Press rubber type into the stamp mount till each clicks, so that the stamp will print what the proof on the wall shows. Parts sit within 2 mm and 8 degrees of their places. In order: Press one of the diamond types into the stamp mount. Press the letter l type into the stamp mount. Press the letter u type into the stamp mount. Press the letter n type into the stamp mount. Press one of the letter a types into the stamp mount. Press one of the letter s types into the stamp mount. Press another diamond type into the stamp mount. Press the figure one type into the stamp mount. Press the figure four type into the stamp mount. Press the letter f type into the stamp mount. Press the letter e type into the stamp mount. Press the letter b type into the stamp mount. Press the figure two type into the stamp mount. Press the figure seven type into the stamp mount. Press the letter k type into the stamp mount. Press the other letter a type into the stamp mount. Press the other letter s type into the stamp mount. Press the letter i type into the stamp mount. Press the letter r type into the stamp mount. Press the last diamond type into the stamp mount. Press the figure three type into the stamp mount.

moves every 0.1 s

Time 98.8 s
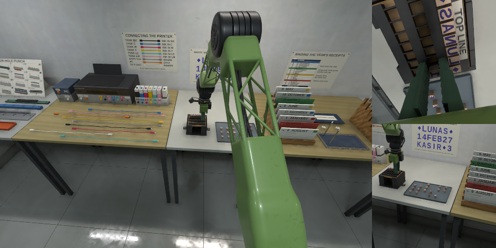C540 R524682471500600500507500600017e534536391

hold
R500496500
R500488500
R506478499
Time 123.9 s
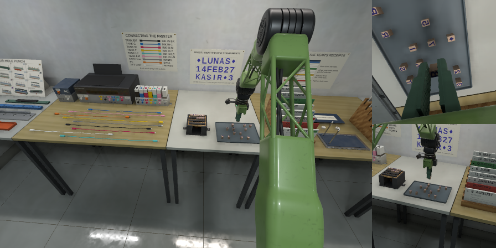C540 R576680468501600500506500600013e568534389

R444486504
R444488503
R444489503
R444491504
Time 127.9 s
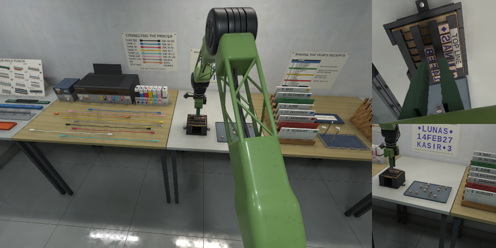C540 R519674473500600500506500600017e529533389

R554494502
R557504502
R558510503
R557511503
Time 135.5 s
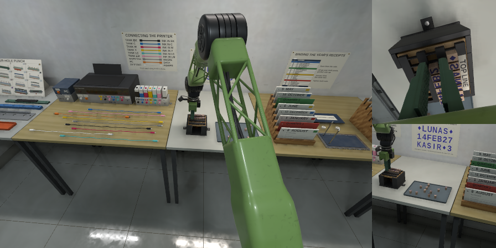C540 R508679472499600500506500600017e524537390

R516474499
R532475497
R546486496
R553499495
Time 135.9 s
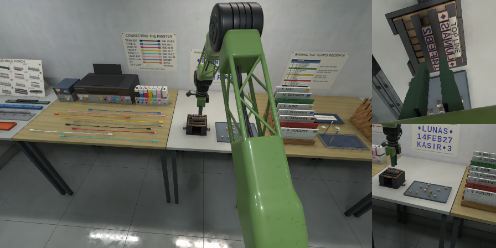C540 R523671471499600500506500600017e532530387

R555511496
R555514496
R554517496500499499500
R553520496
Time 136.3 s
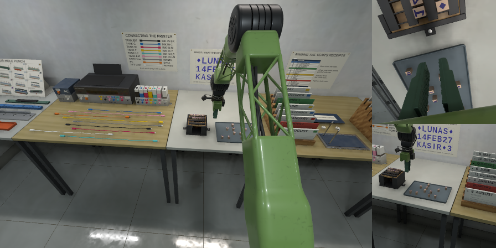C540 R543677470499600500506500600017e546531389

R552521495
R552522495
R550524496
R545525497
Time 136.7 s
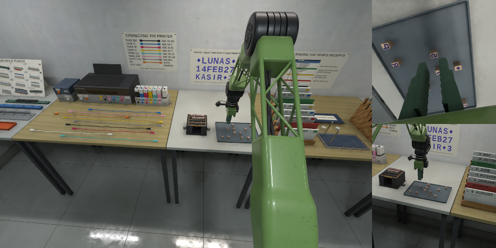C540 R567687468500600500505500600017e560536392

R533521497
R520515499
R508508500
hold
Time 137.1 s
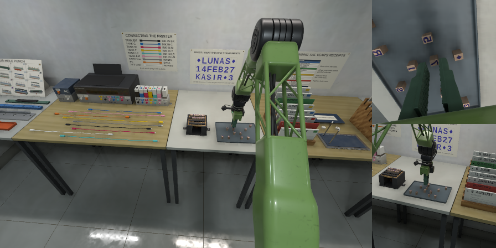C540 R575693468500600500505500600017e566540395

R500500499
hold
R500501500500500500508
R500509500
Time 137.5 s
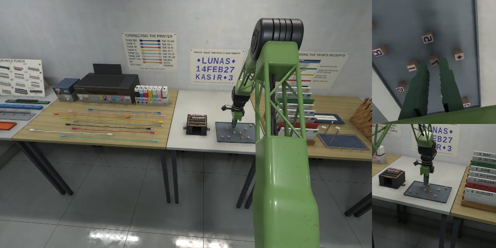C540 R575693468500600500505500600017e567540395

R500516500
R500519501
R500514501
R500508500
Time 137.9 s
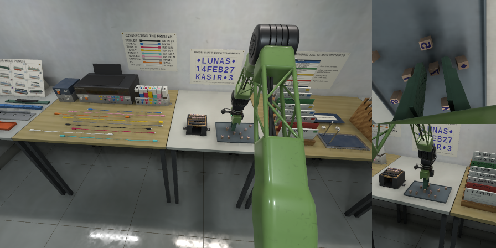C540 R575700468500600500505500600025e567545398

hold
hold
hold
R500500500500500500475
hold
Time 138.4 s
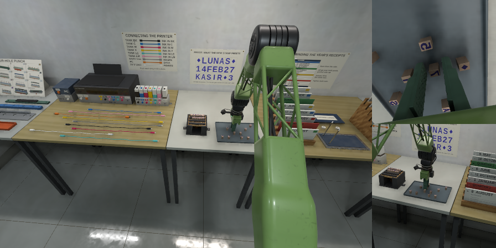C540 R575701468500600500505500600025e567545398

hold
hold
hold
hold
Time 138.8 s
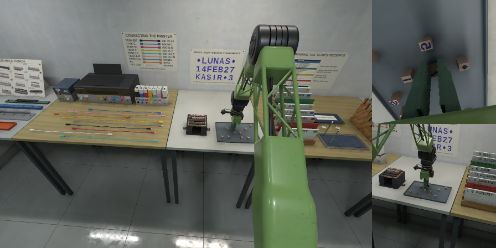C540 R575701468500600500505500600013e567545398

R500496500
R500488500
R495475500
R488464501
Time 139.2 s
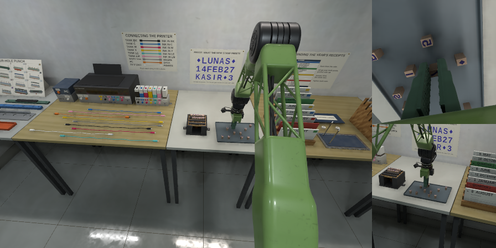C540 R575697468500600500505500600013e566542396

R476460502
R465464502
R456471504
R453477504
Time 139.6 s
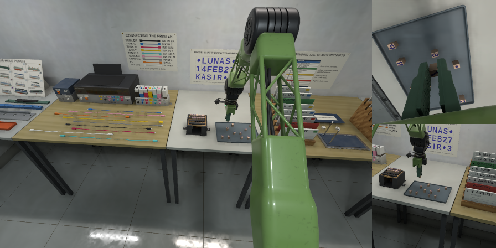C540 R561680469500600500505500600013e557533390

R451482504
R449486504
R448489504500501500500
R447491504
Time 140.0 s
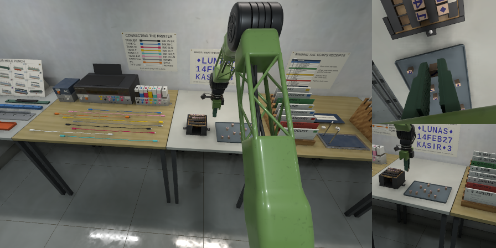C540 R539674470500600500506500600013e543530387

R447493505
R447496505
R449500504
R450504504
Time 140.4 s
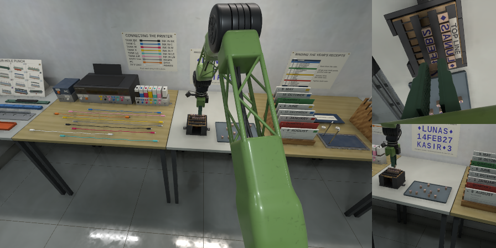C540 R517672472501600500506500600013e530531387

R460509503
R475512502
R489509501
R496504500500501501500
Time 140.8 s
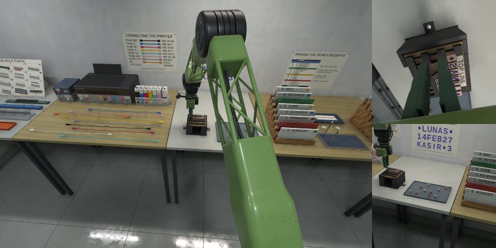C540 R505676473500600500506500600013e522535389

hold
hold
R500505500
R500510500
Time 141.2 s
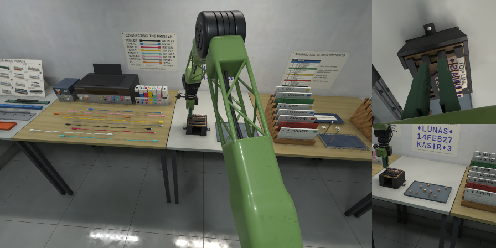C540 R504676473500600500507500600013e522535389

R500513500
R500512500
R500511500
R500510500
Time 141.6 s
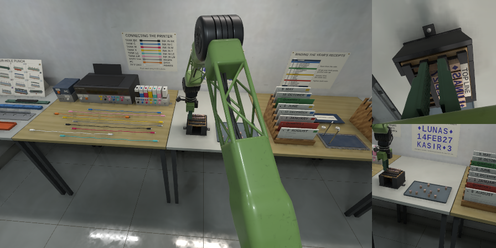C540 R504682473500600500507500600013e522538391

hold
R500504500
R500502500
R500500500
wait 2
R500500500500500500510
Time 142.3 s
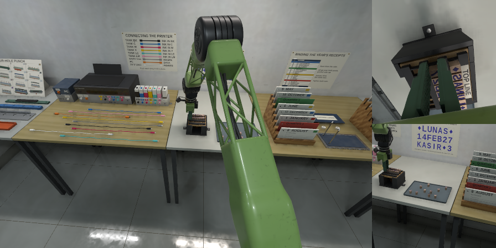C540 R504682473500600500507500600013e521538391

R500500500500500500504
hold
hold
R500494500
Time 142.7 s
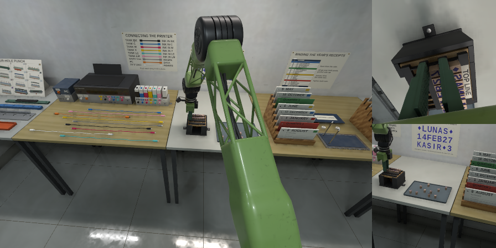C540 R504682473500600500507500600017e521538391

R500485500
R509477498
R525474495
R541479492
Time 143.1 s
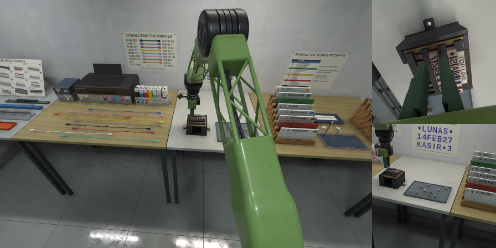C540 R507675472500600500507500600017e525533388

R550490490500499500500
R554503489
R555509489
R555511489
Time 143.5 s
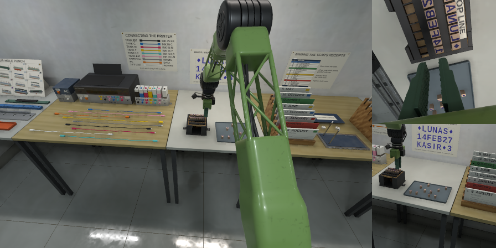C540 R528672468500600500506500600017e539528386

R555514488
R555516489
R554517489
R553518489
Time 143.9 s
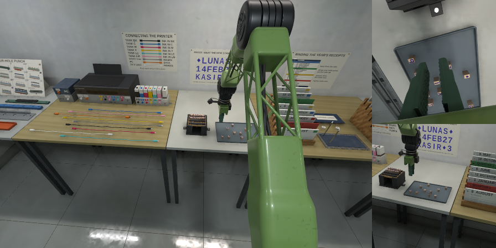C540 R554679463500600500506500600017e553529387

R553519489500499499500
R552520490
R549522490
R541520492500500500500
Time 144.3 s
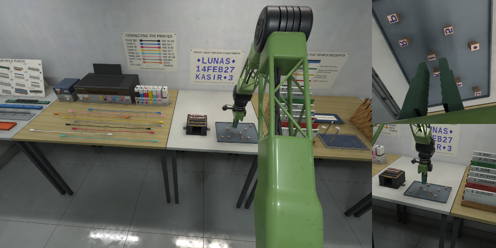C540 R576688459500600500505500600017e568533389

R528516495
R514510497
R505505498
hold
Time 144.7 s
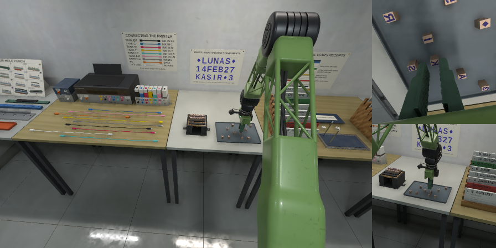C540 R584693457500600500505500600017e573536390

R500500500
hold
hold
R500509501500500500508
R499517501
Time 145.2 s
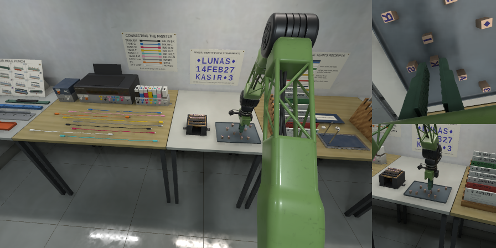C540 R584695457500600500505500600020e573537391

R499520501
R500514500
R500508500
R500503500
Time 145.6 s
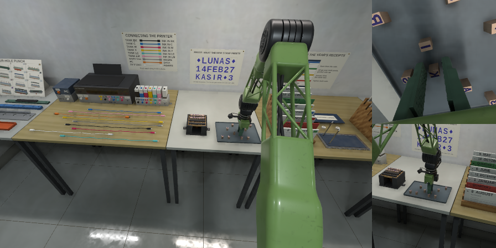C540 R584701457500600500505500600025e574541394

hold
hold
R500501500500500500475
hold
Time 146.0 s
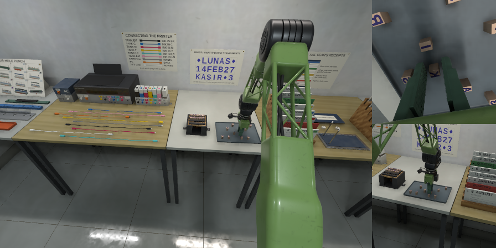C540 R584701457500600500505500600021e574541394

R500500500
hold
hold
hold
R500499500
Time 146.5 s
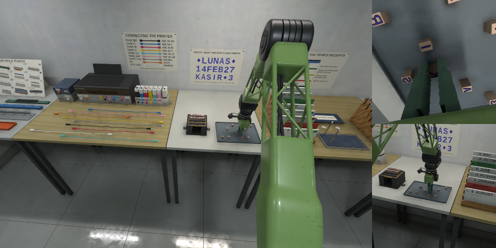C540 R584701457500600500505500600013e574541394

R500492500
R498483500
R486473501
R473468503
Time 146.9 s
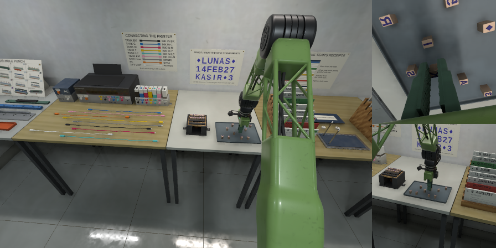C540 R582694457500600500505500600013e571536391

R462468505
R457472506
R453476506499501500500
R452478506
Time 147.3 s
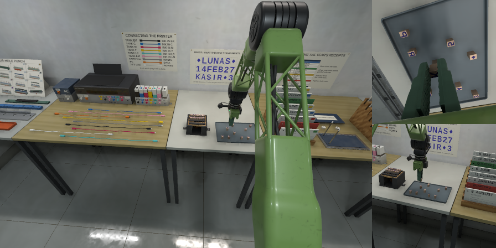C540 R564682460500600500506500600013e559529387

R451480506
R451482506
R450484506
R449487506500501501500
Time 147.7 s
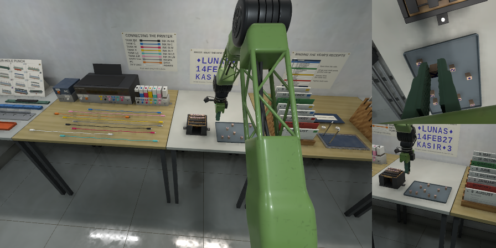C540 R543674462501600500506500600013e546526384

R450494506
R455501506
R469508504
R484512502
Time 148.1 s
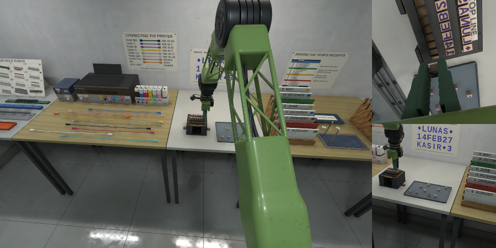C540 R525673464500600499507501600013e535527384

hold
R499504500
hold
hold
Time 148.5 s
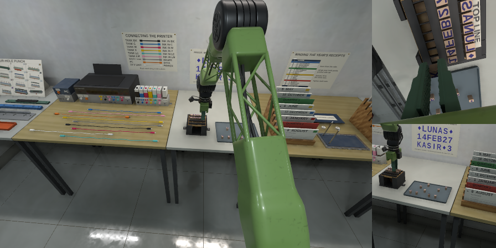C540 R524676464500600500507500600013e534528386

hold
hold
R500505501
R500511501
R500513500
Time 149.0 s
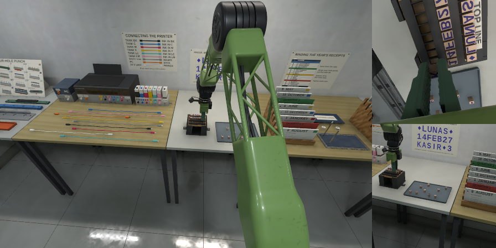C540 R524678464500600500507501600013e534530387

R501511500
R500510500
R500511500
hold
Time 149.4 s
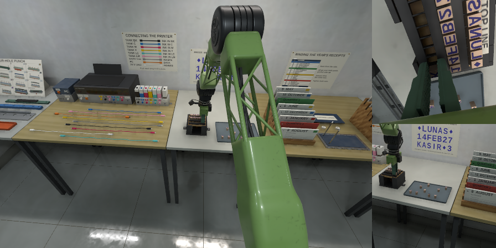C540 R524682464500600500507500600013e534532389

hold
R501501500
R501499500
hold
hold
R500500500
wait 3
R501500500500500500510
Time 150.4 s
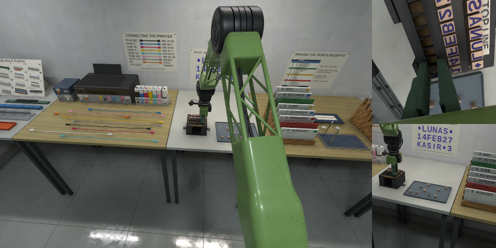C540 R524682464500600500507500600013e533532389

R500500500500500500504
hold
R500500500
R501496500
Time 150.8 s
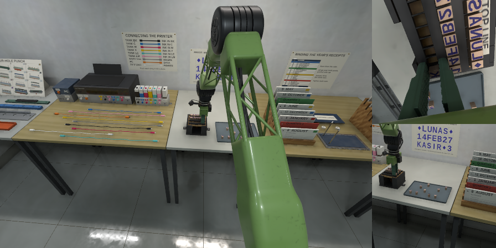C540 R524682464500600500507500600017e533532388

R501487500
R508479500
R525477501
R542482501
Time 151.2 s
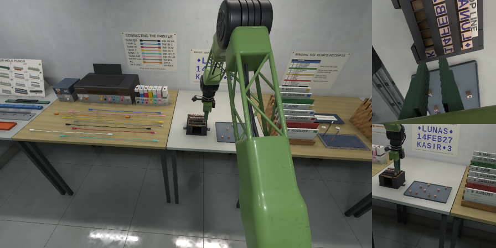C540 R531674465500600500507500600017e537528385

R553494501
R556505501
R557512502500499499500
R556514501
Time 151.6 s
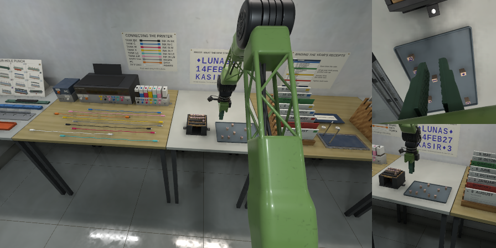C540 R555676465500600500506500600017e551528386

R555516501
R555517502
R554518502
R553521501500499500500
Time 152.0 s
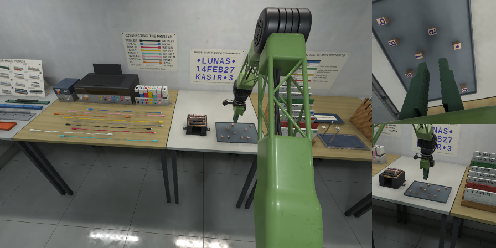C540 R578684466500600500506500600017e566533389

R552523501
R545521501
R531519501
R517512500
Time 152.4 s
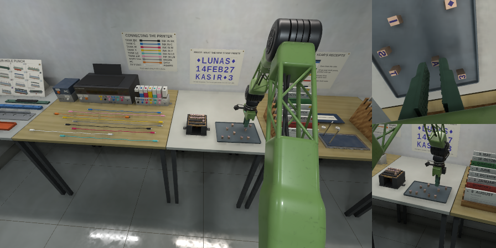C540 R594692467500600500505500600017e578541393

R507506500
hold
R500500500
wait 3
R499500500
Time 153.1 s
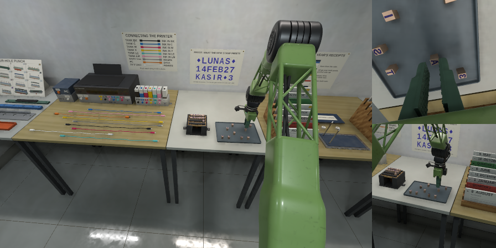C540 R595693467500600500505500600017e580542393

hold
R499500500
hold
hold
R500508501500500500508
